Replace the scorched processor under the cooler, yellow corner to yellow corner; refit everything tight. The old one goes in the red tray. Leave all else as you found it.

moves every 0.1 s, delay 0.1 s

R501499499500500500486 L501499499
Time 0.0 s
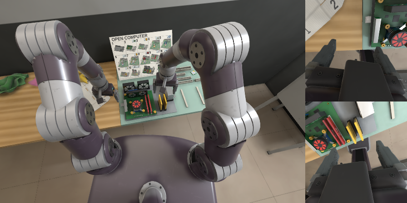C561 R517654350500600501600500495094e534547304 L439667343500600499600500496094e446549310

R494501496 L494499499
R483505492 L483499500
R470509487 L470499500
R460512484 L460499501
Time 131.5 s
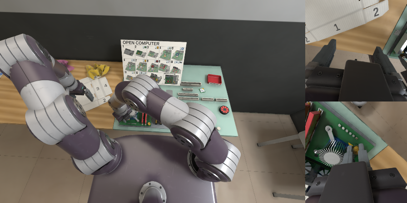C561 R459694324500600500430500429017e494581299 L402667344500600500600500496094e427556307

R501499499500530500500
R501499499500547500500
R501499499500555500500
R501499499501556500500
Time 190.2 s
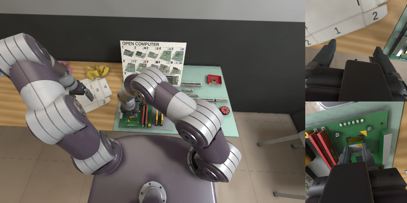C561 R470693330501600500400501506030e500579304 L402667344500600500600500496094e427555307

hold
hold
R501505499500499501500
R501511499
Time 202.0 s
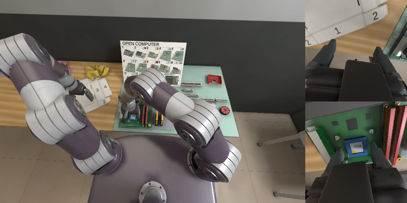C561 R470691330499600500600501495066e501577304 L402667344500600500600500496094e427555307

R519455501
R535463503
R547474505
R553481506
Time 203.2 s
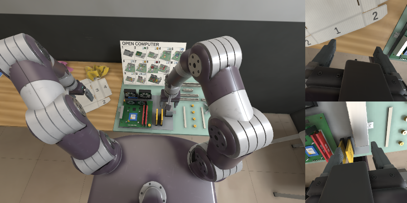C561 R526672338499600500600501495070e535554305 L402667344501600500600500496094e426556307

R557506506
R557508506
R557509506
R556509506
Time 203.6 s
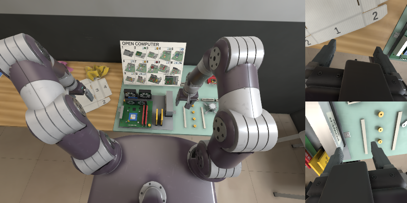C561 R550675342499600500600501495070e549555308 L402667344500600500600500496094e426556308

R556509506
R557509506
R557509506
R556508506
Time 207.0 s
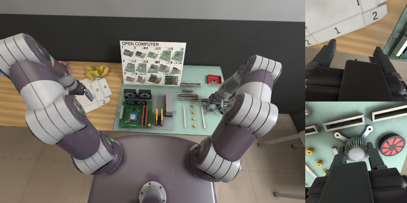C561 R600698348500600500600500495053e583580318 L401667344500600500600500496094e426555307

R499472499
R493461498
R483458497
R468466495
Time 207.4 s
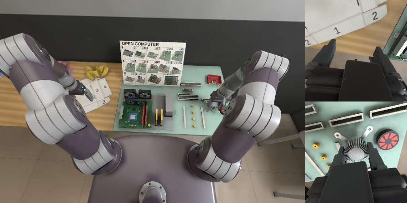C561 R598688348500600500600500495053e580572315 L401667344500600500600500496094e426555307

R454478493
R447485492
R446487491
R447487491
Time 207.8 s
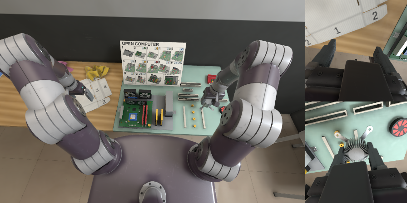C561 R581677346501600500600499494053e569561311 L401667344500600500600500496094e426556307

R447487491
R447487492
R447487492
R447487492
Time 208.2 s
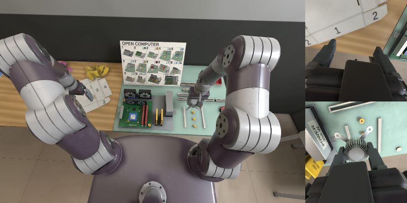C561 R556672342501600500600499494053e552553306 L402667344500600500600500496094e426556307

R446488492
R446490491
R446492492500499501500
R446496492
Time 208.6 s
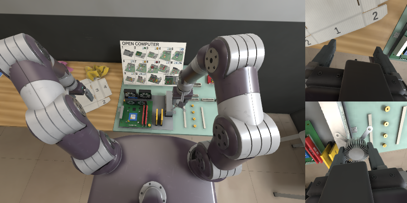C561 R536667339501600500600499494053e542551303 L402667344500600500600500496094e426556307

R446498492
R446499492
R445499491
R445500491
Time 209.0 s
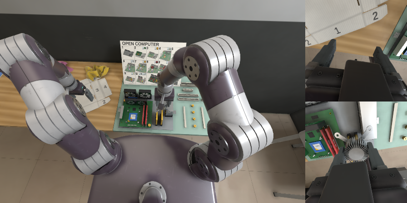C561 R510667336501600500600499495053e527552300 L402667344500600500600500496094e426556307

R446501492
R447506492500500501500
R449513492
R453522493
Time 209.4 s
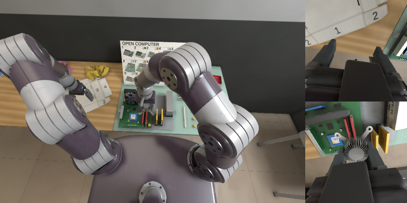C561 R489668333501600500600499495053e517556300 L402667344500600500600500496094e426556308

R459529494
R470528495
R481524496
R491518497
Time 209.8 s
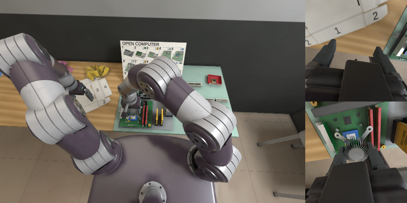C561 R473679330501600500600499495053e505567301 L402667344500600500600500496094e427555307

R498512498
R500506499
hold
hold
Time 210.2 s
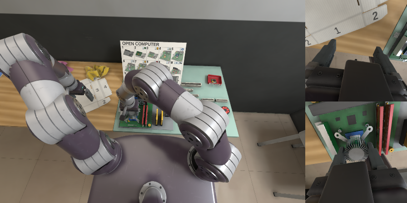C561 R470685330500600500600500495053e502572302 L402667344500600500600500496094e427555307

hold
R501504499
R501509499
R501511499
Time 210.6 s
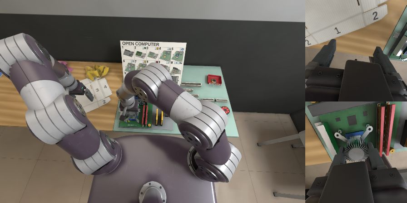C561 R470687330500600500600500495053e501574303 L402667344500600500600500496094e427555308

R501510500
R501509499
R501507499
R501503499
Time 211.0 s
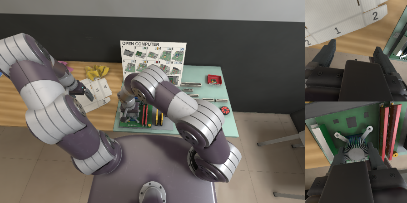C561 R470691330500600500600500495053e500576304 L402667344500600500600500496094e427555307

hold
hold
hold
R501500499500500500517
hold
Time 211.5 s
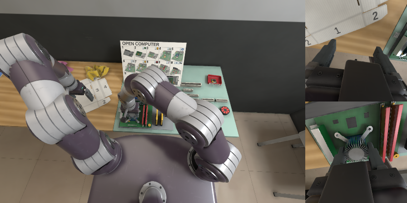C561 R470692330500600500600500495054e500577304 L402667344500600500600500496094e427555307

hold
hold
R501497499
R501487499
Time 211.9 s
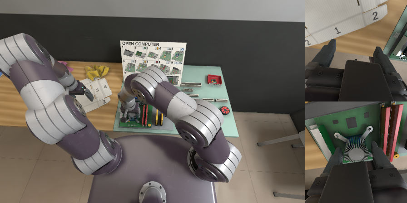C561 R470692330500600500600500495070e500577304 L402667344500600500600500496094e427555308

R502475499500499500500
R509464501500496500500
R519461503500491500500
R533469506500483500500
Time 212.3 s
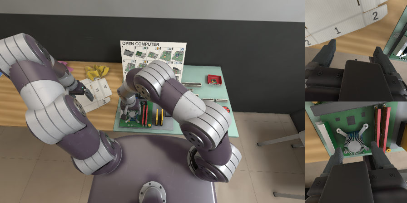C561 R472681331499600500600501499070e504570302 L402667344501600500600499496094e427555308

R545480509500475499500
R551487510500471499500
R553491510500471499500
R553495510500471500500
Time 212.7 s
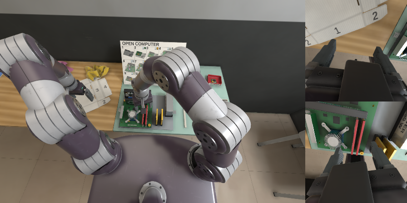C561 R493672336499600500592501540070e518558303 L402667344500600500600500496094e426556308

R554498510500471500460
R554500510500471499460
R553500510500471499460
R553501510500471499489
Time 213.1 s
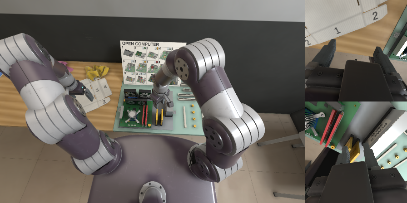C561 R513672340499600500571501571030e528556305 L402667344500600500600500496094e426556308

R554502510500471499500
R553505510500471499500
R552509510501471499500
R552513510501470499500
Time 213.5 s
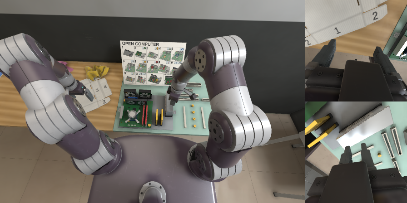C561 R535673345499600499535501594026e540556309 L402667344500600500600500496094e426556308

R551517510500470499500
R550521510500471500500
R548524509501471500500
R544525508501472499500
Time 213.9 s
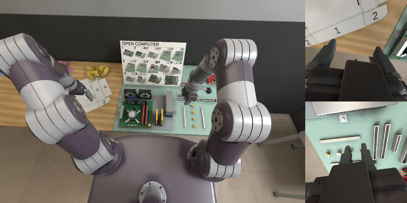C561 R555681350499600499493501600026e553562315 L402667344500600500600500496094e426556307

R539525507501475499500
R526523504501484499500
R512519501501493499500
R504511500
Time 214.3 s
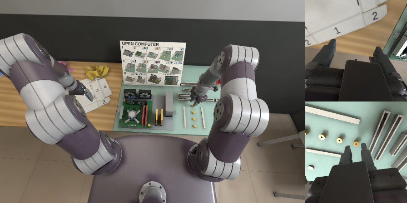C561 R569692352499600500463500593026e563573321 L401667344500600500600500496094e426556307

hold
hold
hold
R501509499
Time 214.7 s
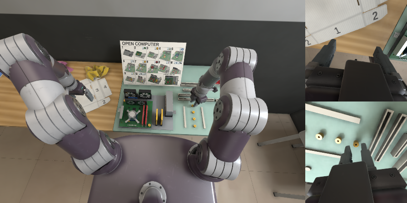C561 R569693352500600500463500593026e563574322 L402667344500600500600500496094e426555307

R501518499
R501520499
R500516499
R500509499
